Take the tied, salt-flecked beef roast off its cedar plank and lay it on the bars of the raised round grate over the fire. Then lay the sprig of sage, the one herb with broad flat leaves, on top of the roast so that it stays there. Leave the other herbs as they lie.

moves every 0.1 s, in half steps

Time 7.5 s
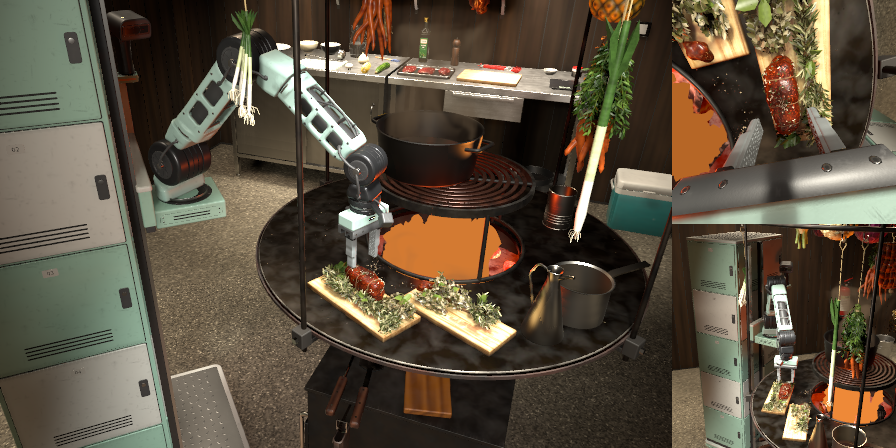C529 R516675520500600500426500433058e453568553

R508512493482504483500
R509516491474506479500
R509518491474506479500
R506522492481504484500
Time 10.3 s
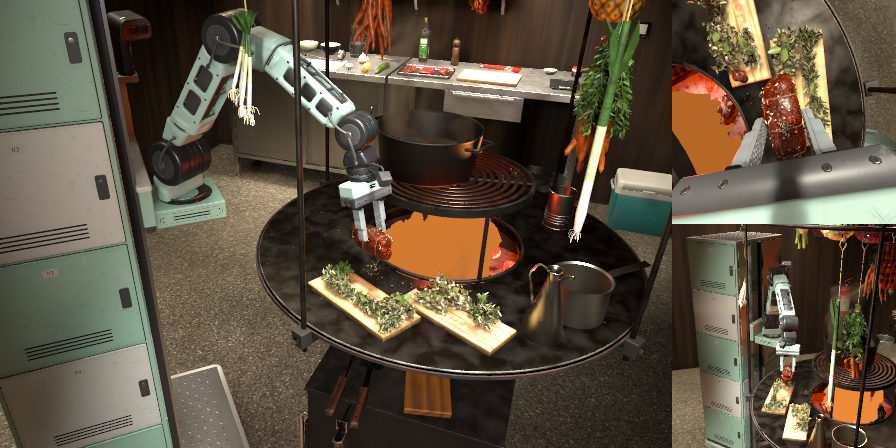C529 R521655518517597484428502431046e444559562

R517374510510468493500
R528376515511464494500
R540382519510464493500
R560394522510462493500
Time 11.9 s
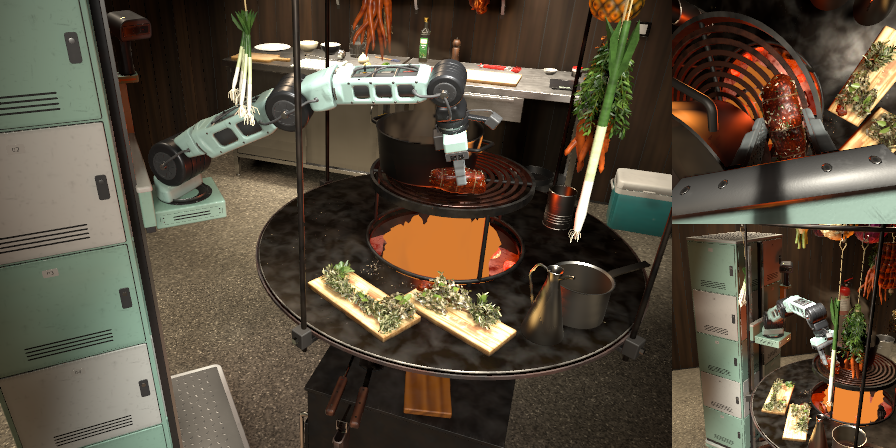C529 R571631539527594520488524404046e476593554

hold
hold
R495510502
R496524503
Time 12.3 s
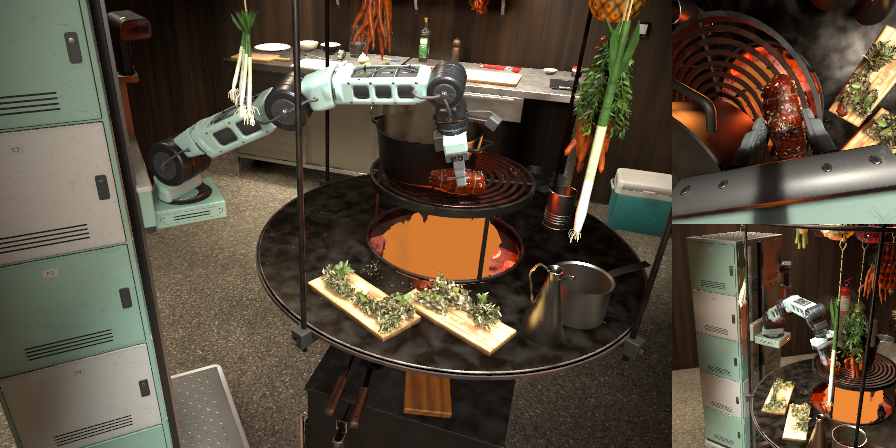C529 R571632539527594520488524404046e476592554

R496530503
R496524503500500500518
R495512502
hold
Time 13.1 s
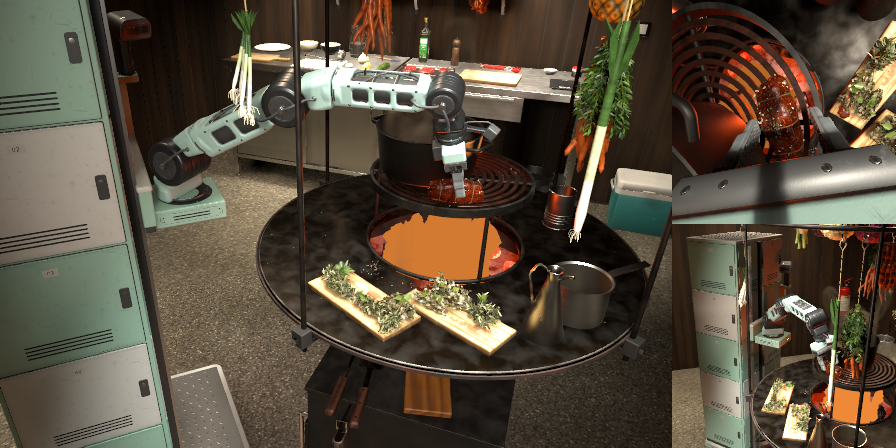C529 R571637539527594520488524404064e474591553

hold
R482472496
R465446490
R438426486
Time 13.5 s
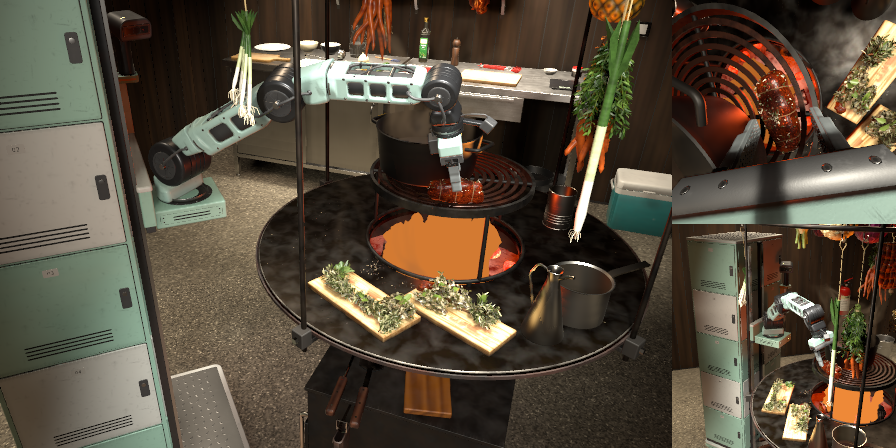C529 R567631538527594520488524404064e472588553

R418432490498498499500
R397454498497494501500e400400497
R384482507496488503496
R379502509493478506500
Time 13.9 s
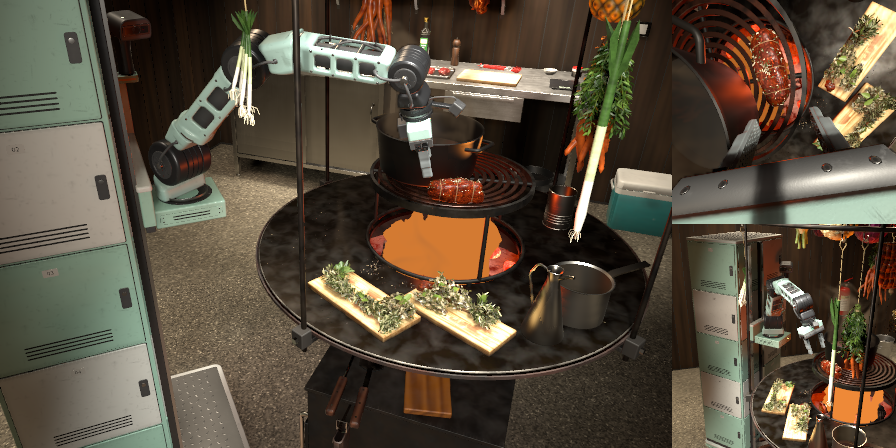C529 R548624537525595520493522403064e455570553

R379508509489468506500
R389518510486462507496
R396532509488462507500
R411548507487462509497
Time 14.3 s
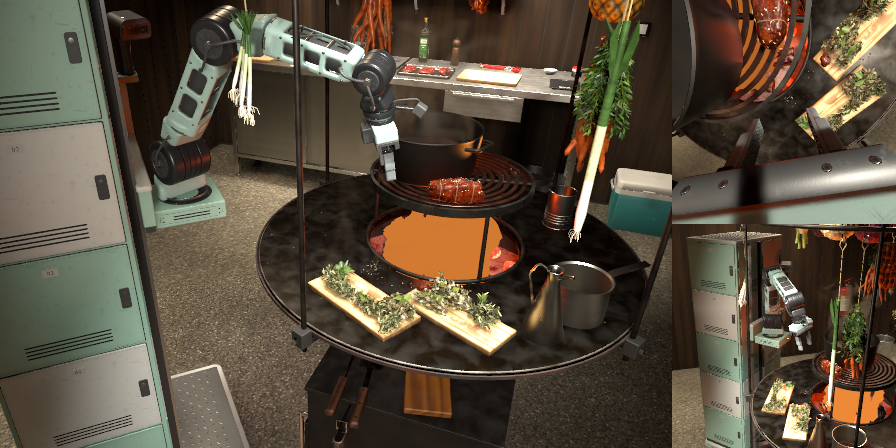C529 R527629538517597517515514402054e439558557

R422560506487462509500
R438570506485460508496
R448578502486462507500
R458584500486462507500
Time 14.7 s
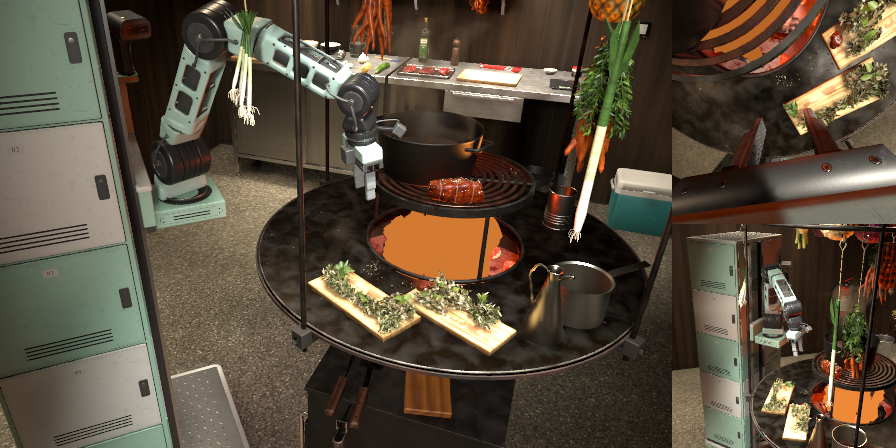C529 R516643539508599511540506408050e435556559

R463590498488464507500
R470598499487462509500
R476604500486464507500
R480604500489468506500
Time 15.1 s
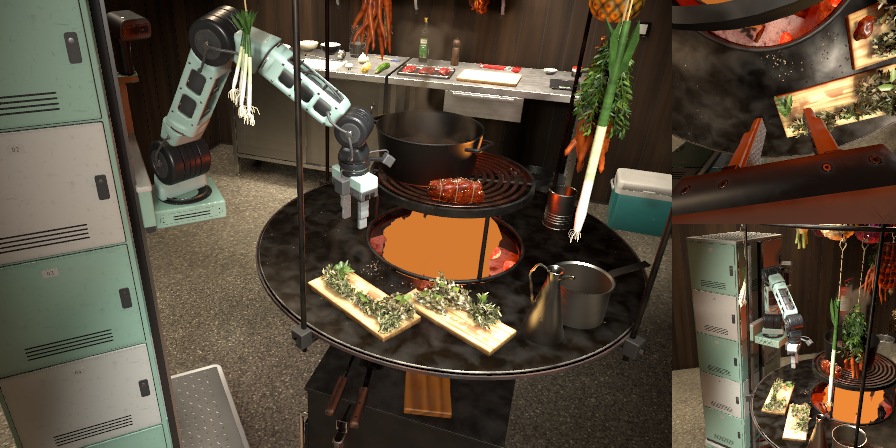C529 R511663538502600503561501421050e439559556

R484600501491474505500e536528475
R487584500e531528477
R488566501497494501500e524522482
R493536501e513512491
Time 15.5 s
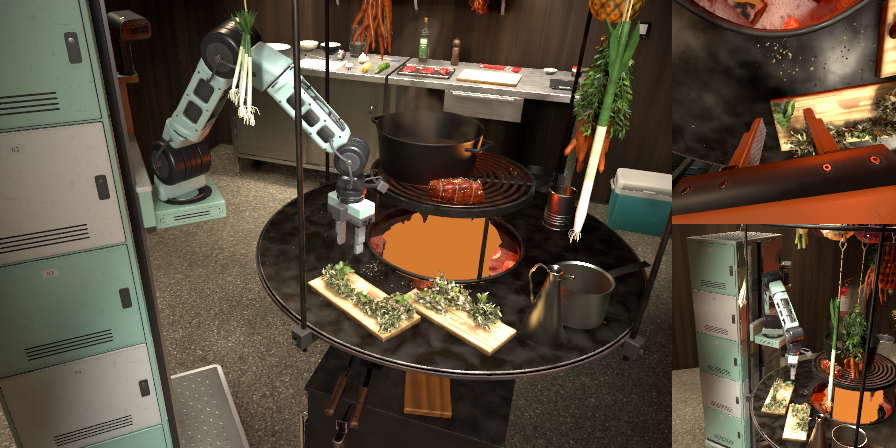C529 R509679538500600500568501426050e445564552

hold
R497500501
hold
hold
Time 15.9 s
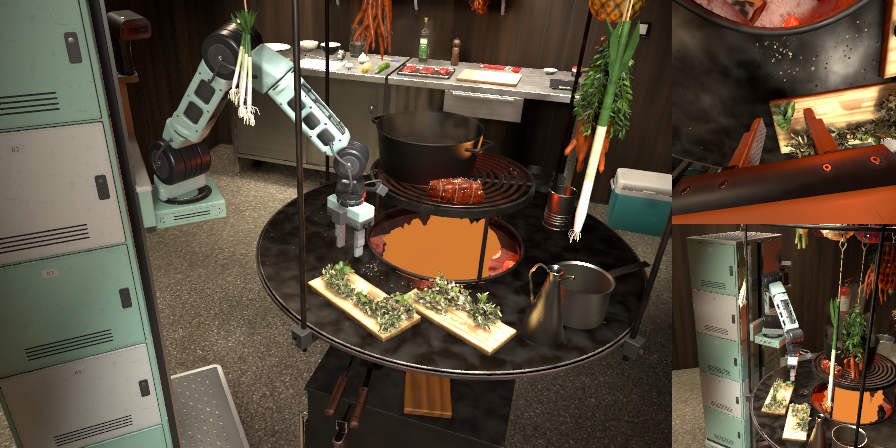C529 R509680538500600500568500426050e446564551

R498508504508504488497
R498518504516508479500
R496522503522510473500
R498524504521510474500
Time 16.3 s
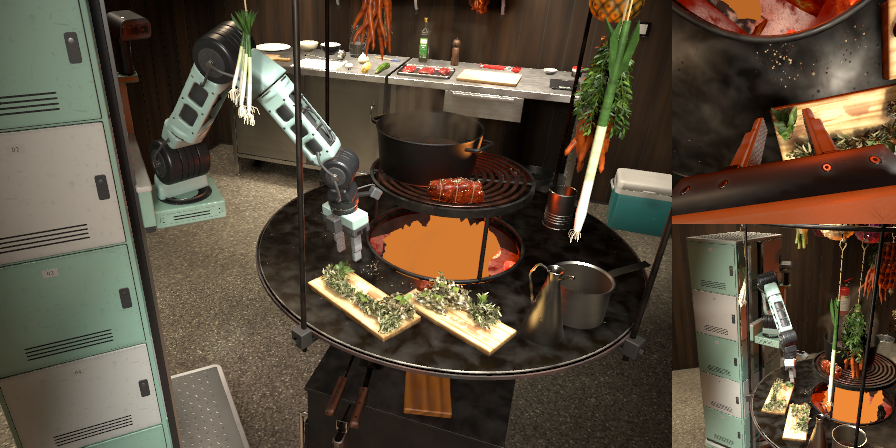C529 R509683539513599510564500423047e442565546

R498532504515506483500
R497540501509504491500
R496540503
R497534501
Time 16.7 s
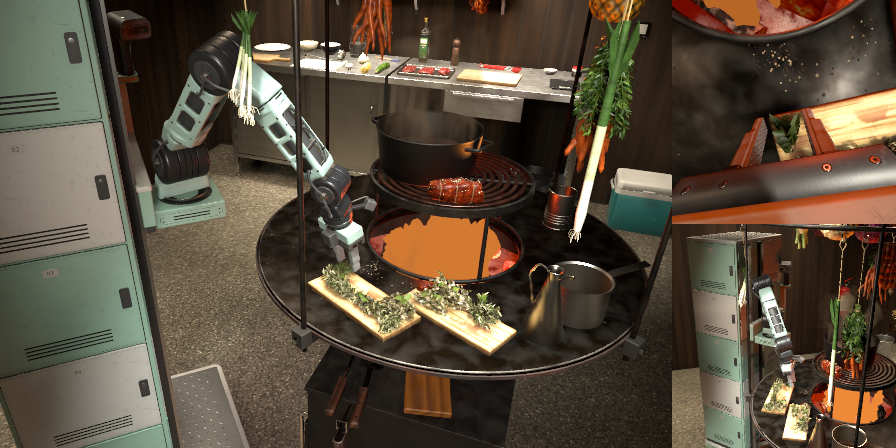C529 R509690539519597515562500422047e441569539

R499520502
R497506501
hold
R497498501500500500497
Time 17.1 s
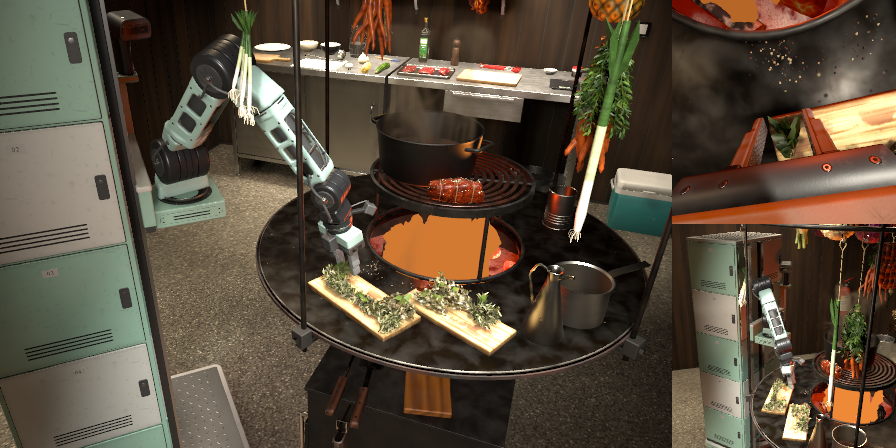C529 R509693539519597515562500422047e443570538

hold
hold
hold
R497496501498500499496
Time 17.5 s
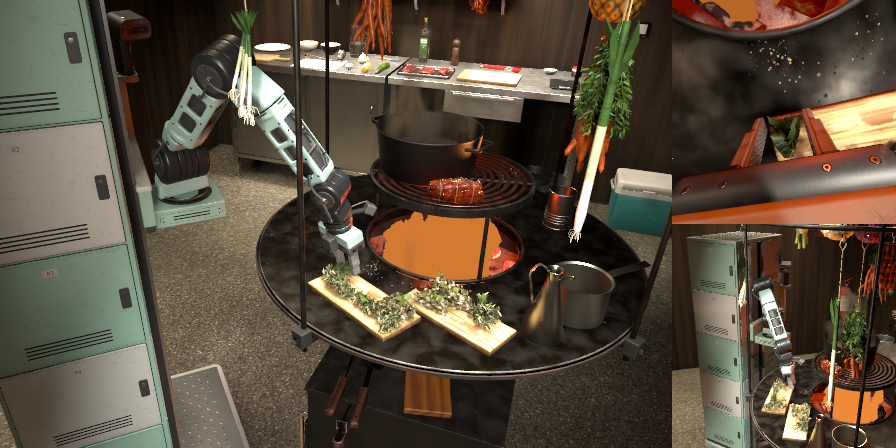C529 R509693539519597515562500422047e443570538

hold
hold
R498498504500500500497
hold
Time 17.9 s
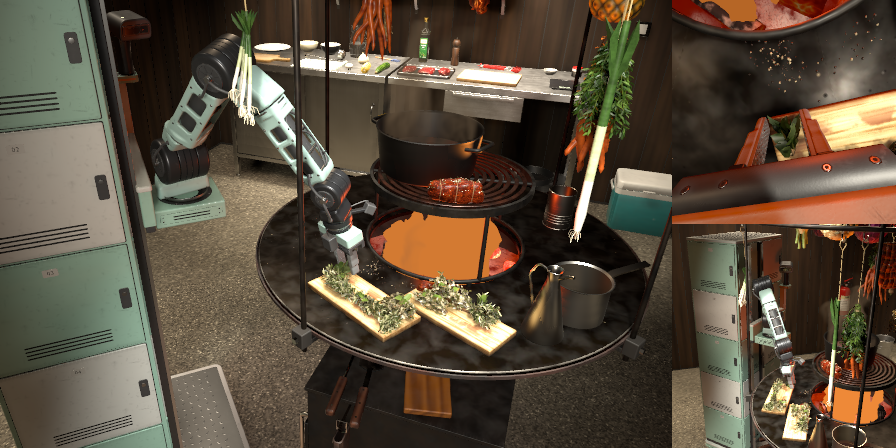C529 R509692539519597515562500422040e443570539

R497498501500500500497
R497498501
R497498501500500500497
hold
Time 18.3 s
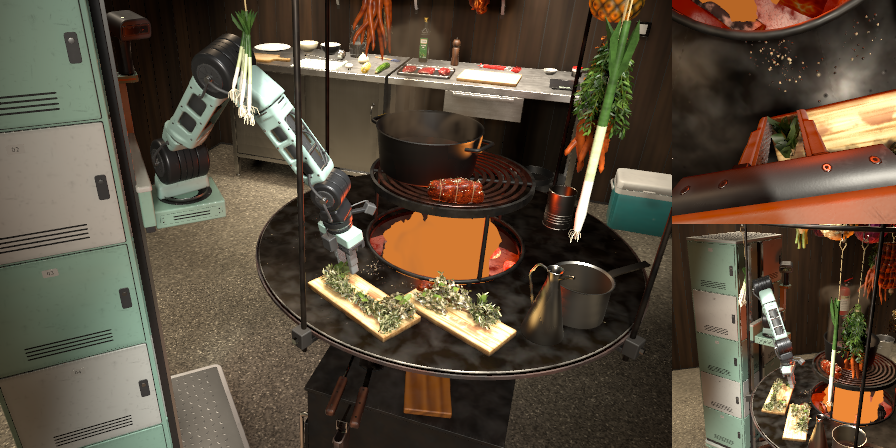C529 R509693539519597515562500422034e443570539

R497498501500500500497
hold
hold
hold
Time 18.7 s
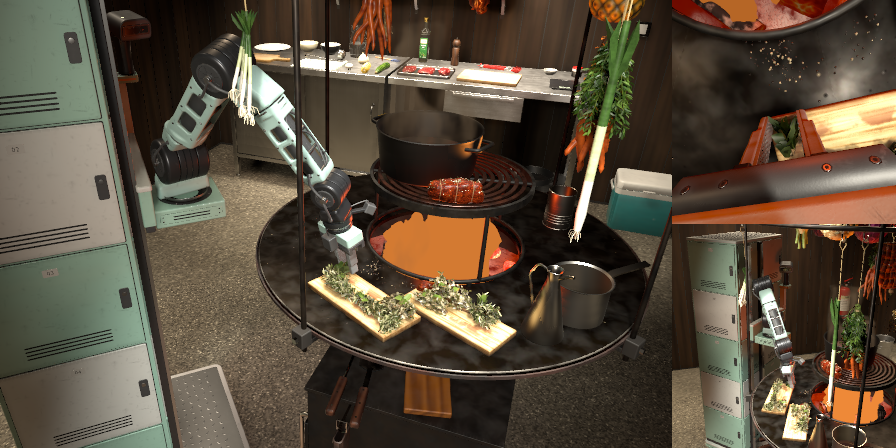C529 R509692539519597515562500422032e443570539

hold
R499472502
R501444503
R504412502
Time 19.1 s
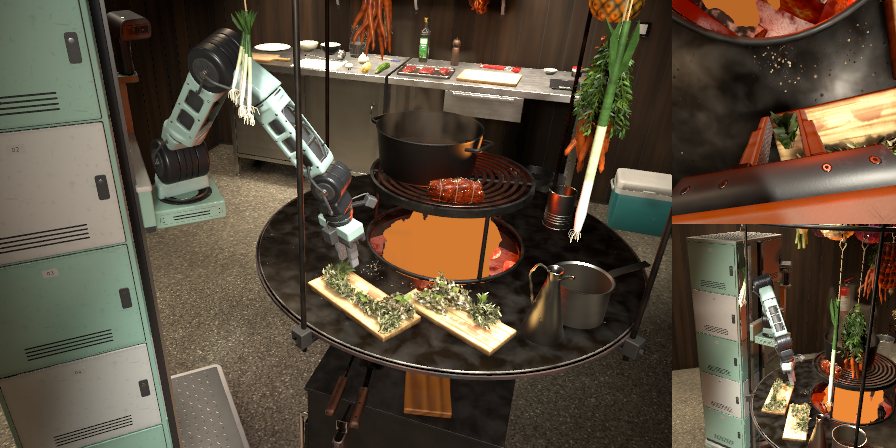C529 R509686539519597515562500422032e441568540

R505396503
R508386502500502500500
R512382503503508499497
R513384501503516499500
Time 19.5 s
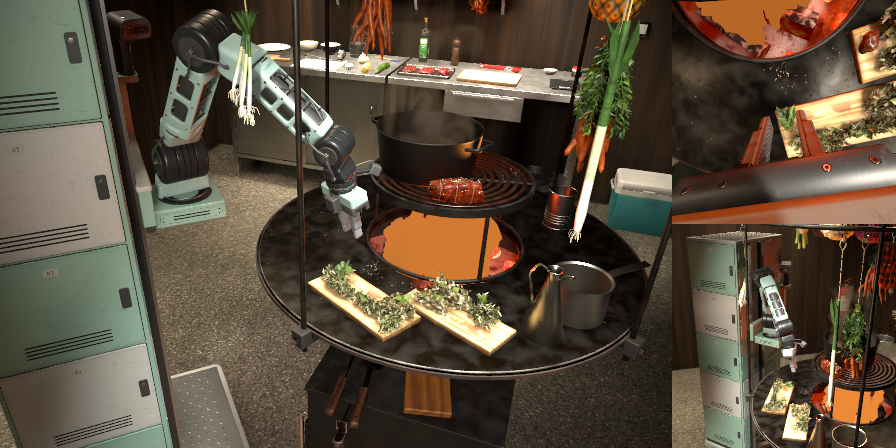C529 R511665539520597515559500420031e433560548

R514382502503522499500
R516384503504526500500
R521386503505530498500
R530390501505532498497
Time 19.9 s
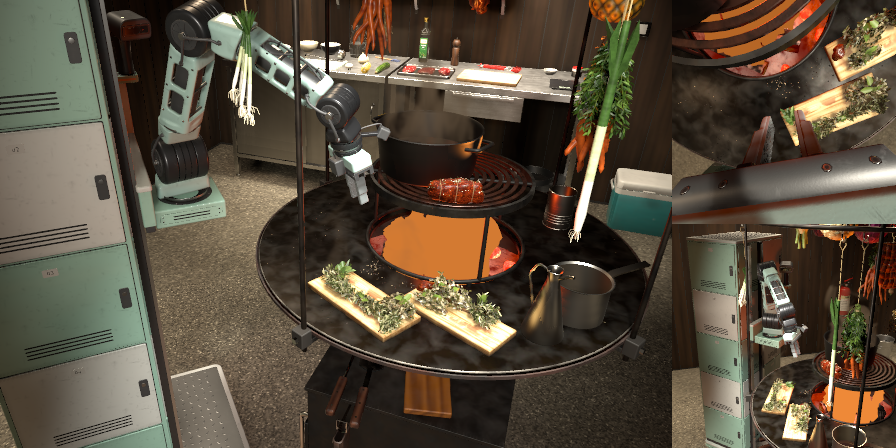C529 R515643539523596513544502410025e427554557

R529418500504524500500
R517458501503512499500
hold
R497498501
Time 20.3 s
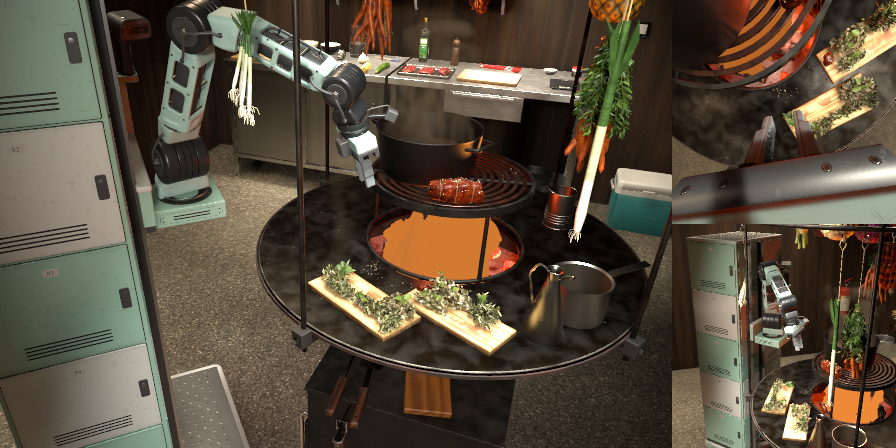C529 R518635539524596513536503407025e427553559

R496500503500500500523
R488522501498496504500
R478552501494490508500
R470584499490482513500
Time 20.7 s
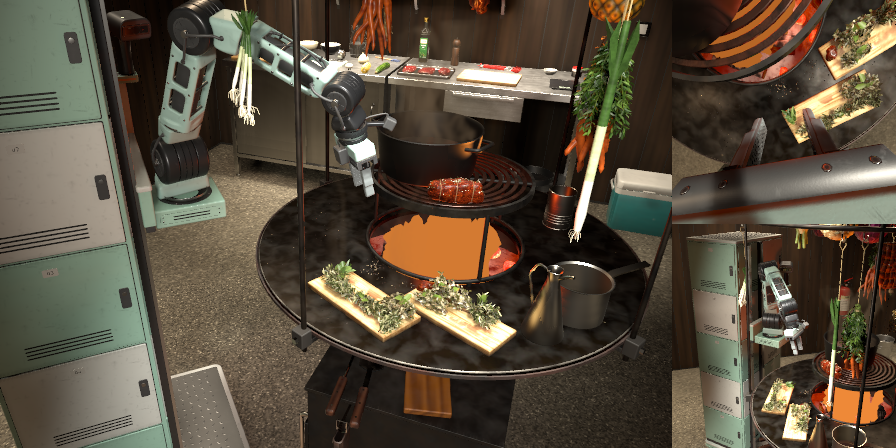C529 R517639539522597512539503408048e428553558

R468602498486478516500
R470612499487474518500
R472612498484474519500
R477610498485476517500
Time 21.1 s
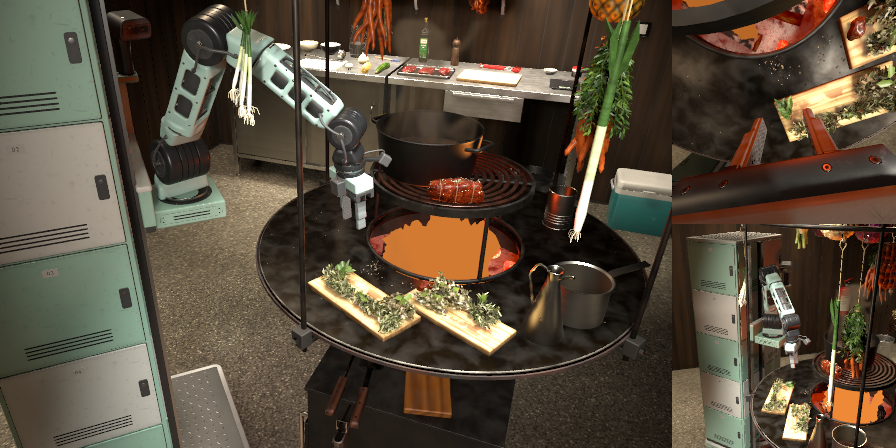C529 R511663538507600505555500416048e435558554

R483602499486478516500
R487586499492484512500
R493568501495492506500
R494538499
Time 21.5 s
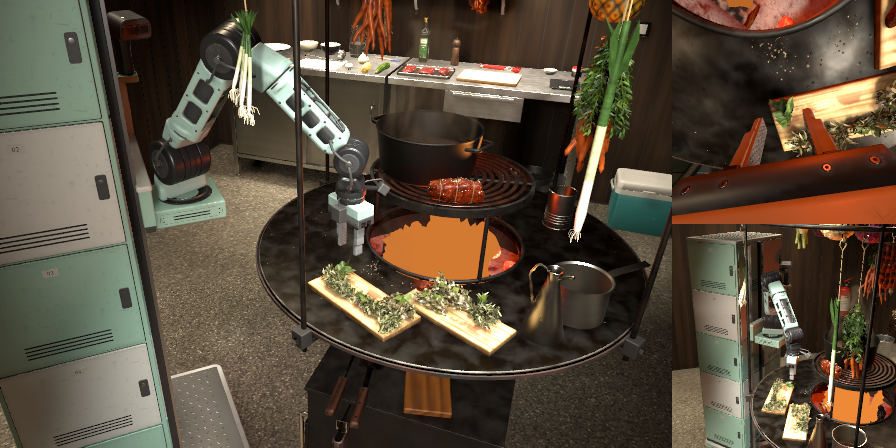C529 R509679538500600500562500422048e445564551

hold
R497500501500500500500
hold
hold
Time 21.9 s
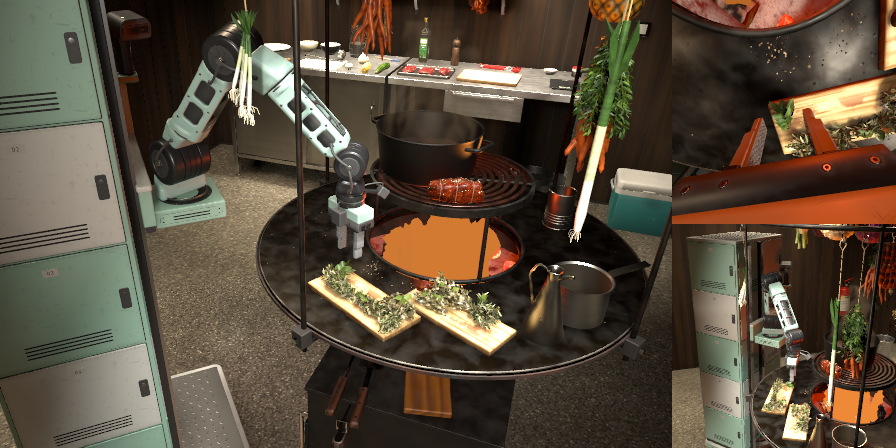C529 R509680538500600500562500422048e446565551

hold
R498508504508498488500
R501518507516496479500
R501524507522496473500
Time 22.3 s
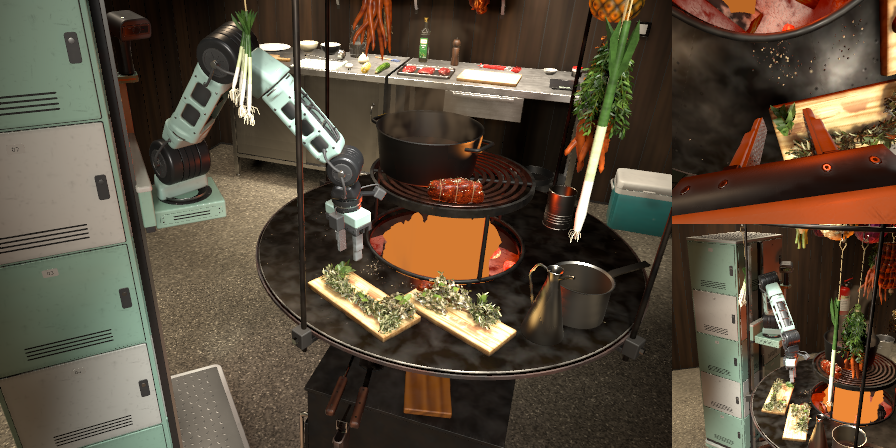C529 R509683538508599507563500423048e444565548

R503524508521496474500
R500532504516498481500
R500540504
R499540502
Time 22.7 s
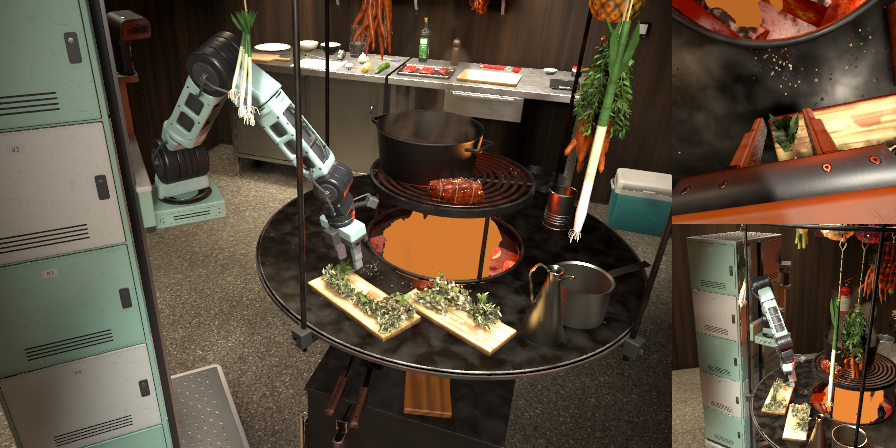C529 R510688539518597515564500423048e441569538

R498534504
R496520503
hold
hold
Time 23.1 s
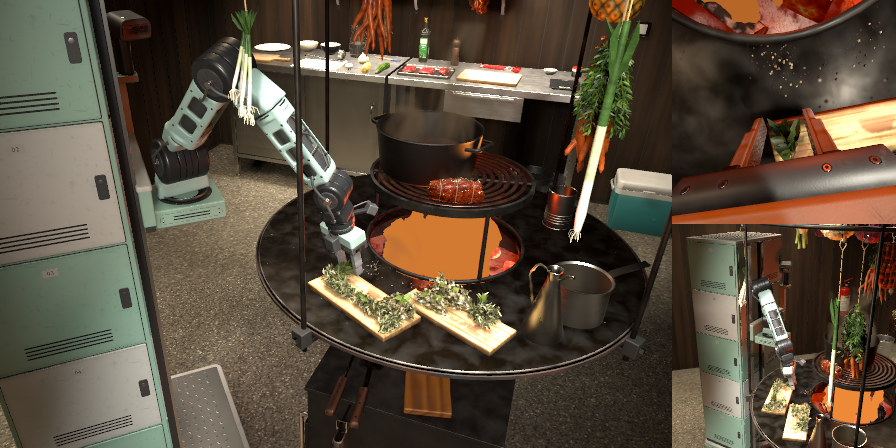C529 R510693539519597516564500423048e443572537

R497498501500500500497
hold
hold
hold
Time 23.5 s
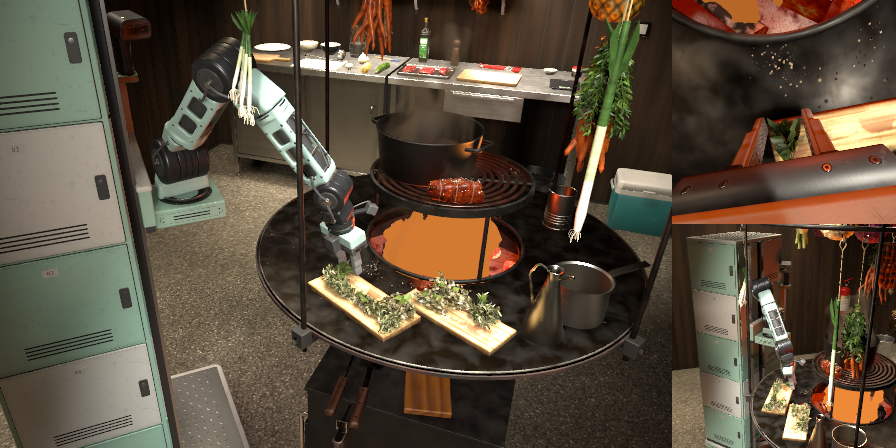C529 R510693539519597516564500423045e443572537

R497498501500500500497
hold
R497498501500500500497
hold
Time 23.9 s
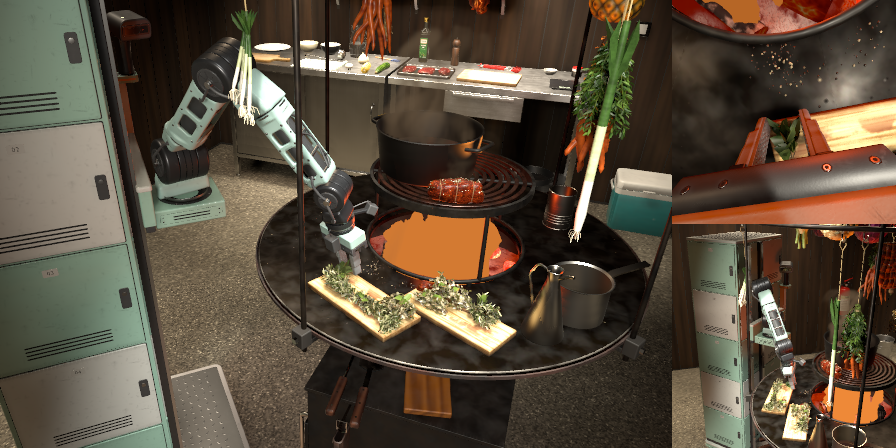C529 R510693539518597516564500424039e443572537

R497498501498500499497
hold
R497498501500500500497
hold
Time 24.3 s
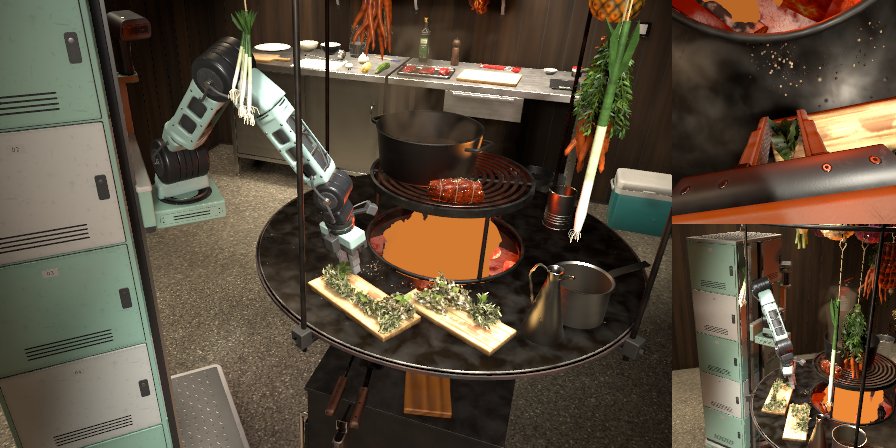C529 R510693539519597516564500424034e443572537

hold
hold
R499470502500500500497
R501438503500500500496
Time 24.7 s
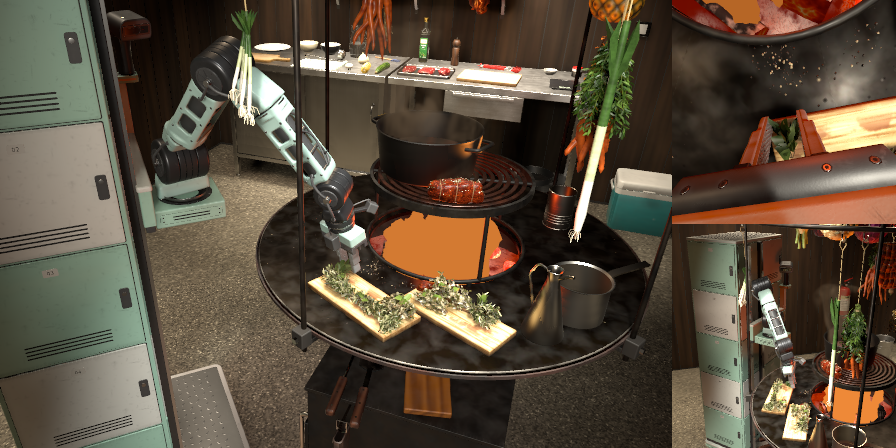C529 R510692539518597516564500423033e442571537

R504402502498500499509e457458526
R507386503500502500500
R511376501500506500497
R513374501503512499496
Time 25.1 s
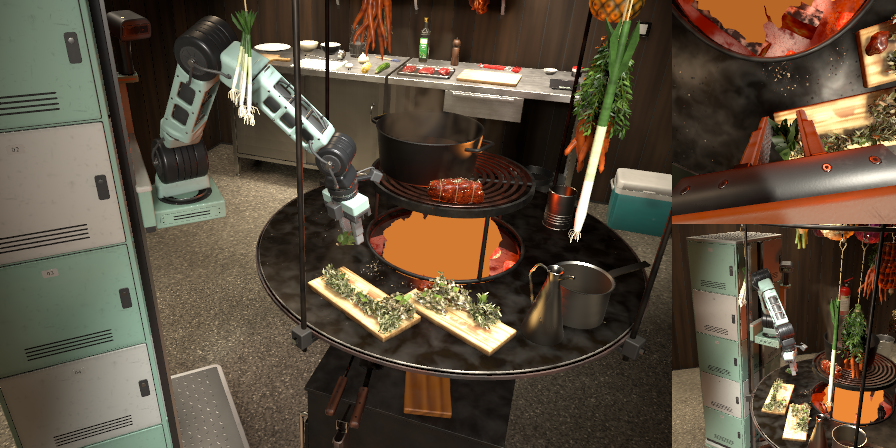C529 R512669539519597515562500422032e434562543

R514372502503520499509
R514374502505528498500
R521376503505532498500
R530380501505536498500
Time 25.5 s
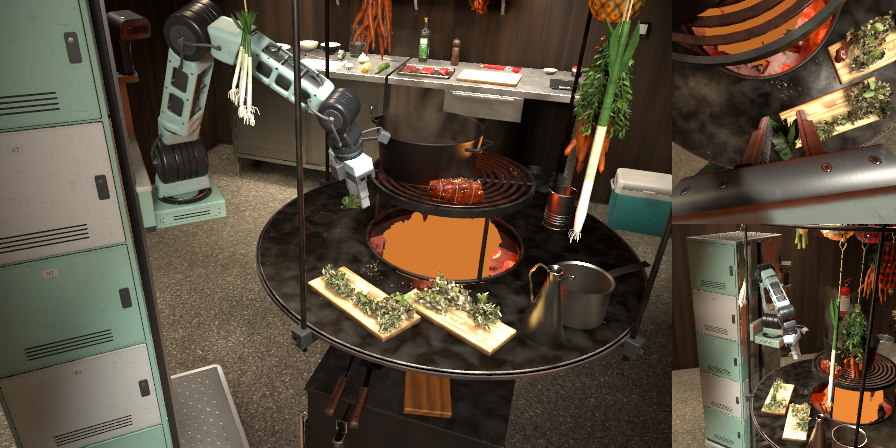C529 R515648539522597514549501413032e427555553

R546384502504538500500
R560394499506538501500
R580410498507538499500
R597430497505538498500
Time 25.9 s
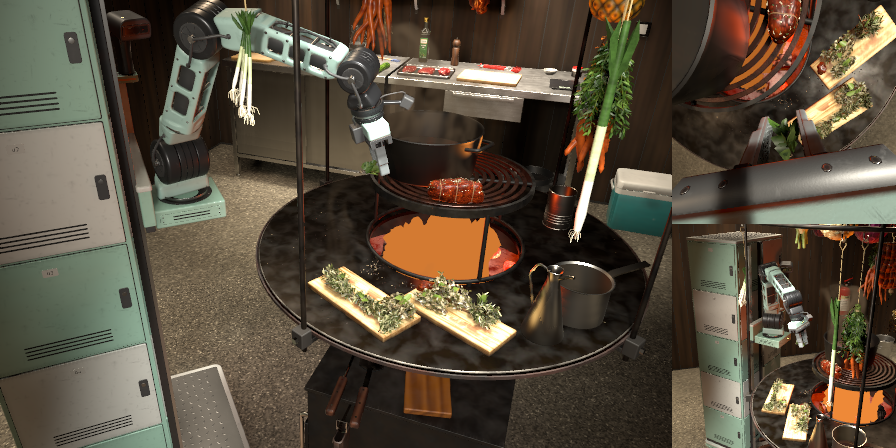C529 R529626539526596512523506403032e431555557

R611454499505538498500
R618474498504536497500
R623492496504534497500
R623500498504532497500
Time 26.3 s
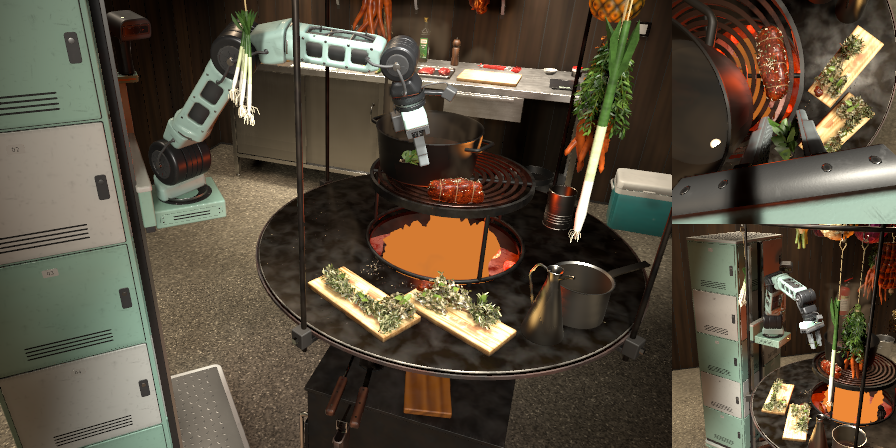C529 R552621538529596508499509400032e449565555

R618508502504526497500
R607516508504520497500
R584526513
R559530516
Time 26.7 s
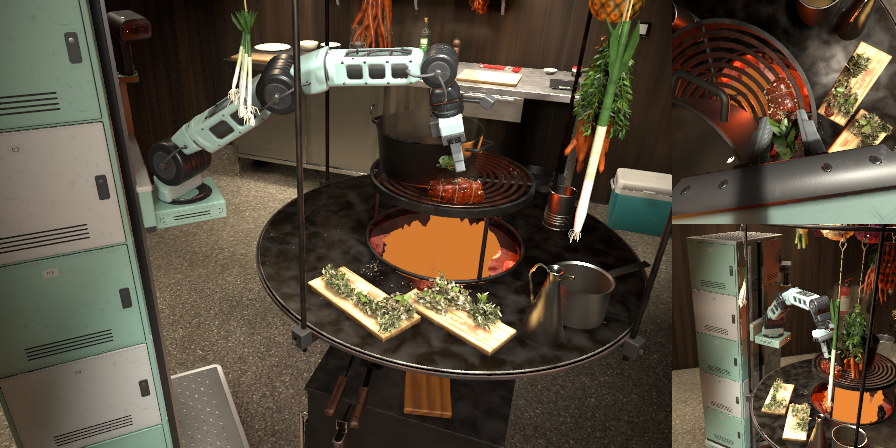C529 R571626540530595507488511401032e471584556

R530518512
R509504504498500499500
hold
hold
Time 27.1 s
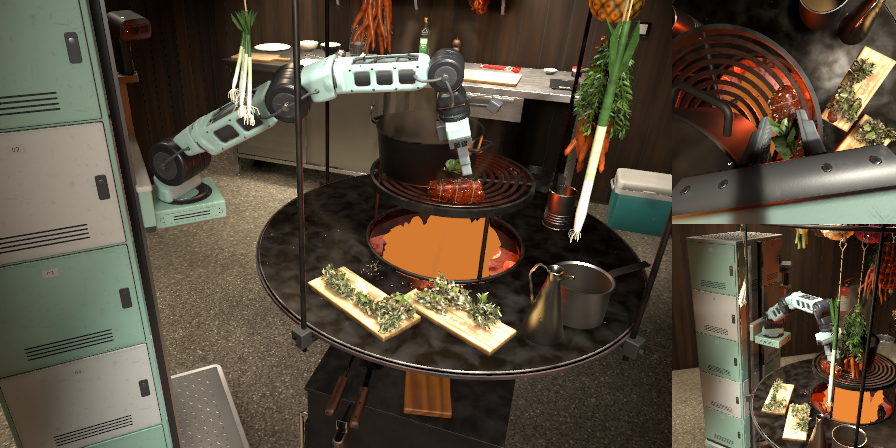C529 R574628540530595506488510401032e475589558

hold
R496512503
R496526503
R497532501
